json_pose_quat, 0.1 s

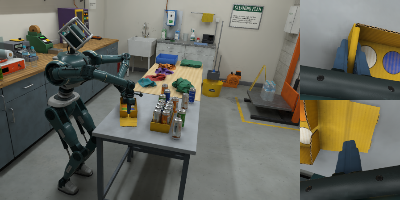R 548 -110 911, 0 0 -100, 68 -73 0, 0. L 455 211 853, 58 24 -78, 38 -92 -1, 9. Base. Camera 1101 -1555 1659, -25 89 -39, 95 29 7
{"right": {"position": [0.548, -0.110, 0.911], "rotation": [0.002, -0.930, -0.367, 0.000], "gripper": 0.000}, "left": {"position": [0.455, 0.211, 0.853], "rotation": [0.068, -0.925, -0.184, -0.324], "gripper": 0.009}, "base": [0.000, 0.000, 0.000]}

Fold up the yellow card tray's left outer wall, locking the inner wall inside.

{"right": {"position": [0.552, -0.117, 0.912], "rotation": [0.002, -0.958, -0.285, 0.000]}, "left": {"position": [0.453, 0.213, 0.844], "rotation": [0.072, -0.925, -0.183, -0.326], "gripper": 0.007}}
